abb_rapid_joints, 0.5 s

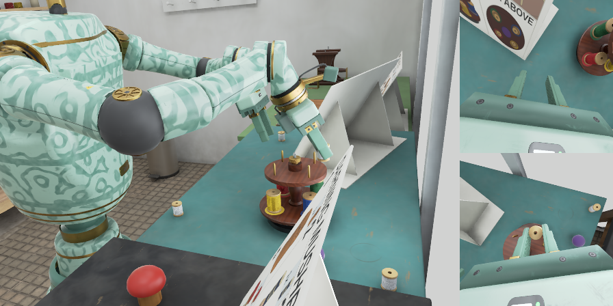R joints 86 29 -75 86 87 -91 -110, 640 -130 180, 46 11 -88, 22 -98 -1, 24. L joints 71 33 -66 108 92 -113 -92, 521 120 131, 32 -9 -94, -26 -97 0, 40. Torso joints 306. Base. Camera 555 -850 472, -13 92 -37, 99 11 -9
T_ROB_R: MoveAbsJ [86.2,29.2,-75.5,85.9,86.8,-91.2,-109.7], vmax, fine, tool0;
T_ROB_R: g_MoveTo 23.9;
T_ROB_L: MoveAbsJ [70.6,32.9,-65.7,108.4,91.7,-112.9,-92.2], vmax, fine, tool0;
T_ROB_L: g_MoveTo 40.0;
Set_torso [305.7];
Set_base [0.0,0.0,0.0];

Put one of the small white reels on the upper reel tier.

T_ROB_R: MoveAbsJ [88.1,26.0,-76.5,91.0,89.3,-94.9,-104.4], vmax, fine, tool0;
T_ROB_R: g_MoveTo 20.9;
Set_base [0.1,0.0,0.0];
